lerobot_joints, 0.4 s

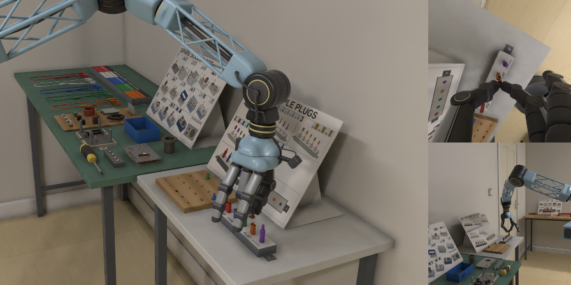R joints -24 64 -58 89 55 63 98, 774 -157 92, -6 -4 -100, -83 -56 7, 0, tips 0 -12 176, 30 96 176, 0 11 178, -30 94 176. Torso joints 528. Camera 367 -1213 676, 26 90 -36, 96 -27 3
{"j1.pos": -23.6, "j2.pos": 64.3, "j3.pos": -58.2, "j4.pos": 89.1, "j5.pos": 55.4, "j6.pos": 62.9, "j7.pos": 97.7, "grip.pos": 0, "thumb_x.pos": 0.0, "thumb_y.pos": -12.4, "thumb_z.pos": 175.6, "index_x.pos": 30.3, "index_y.pos": 96.4, "index_z.pos": 176.0, "middle_x.pos": 0.0, "middle_y.pos": 11.2, "middle_z.pos": 177.6, "ring_x.pos": -30.3, "ring_y.pos": 94.5, "ring_z.pos": 176.2, "t1.pos": 528.0}

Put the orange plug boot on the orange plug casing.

{"j1.pos": -22.9, "j2.pos": 64.6, "j3.pos": -57.4, "j4.pos": 88.9, "j5.pos": 56.0, "j6.pos": 61.9, "j7.pos": 96.3, "grip.pos": 0, "thumb_x.pos": 0.0, "thumb_y.pos": -4.4, "thumb_z.pos": 172.5, "index_x.pos": 30.3, "index_y.pos": 96.0, "index_z.pos": 176.2, "middle_x.pos": 0.0, "middle_y.pos": -1.6, "middle_z.pos": 172.5, "ring_x.pos": -30.3, "ring_y.pos": 94.4, "ring_z.pos": 176.3, "t1.pos": 528.0}
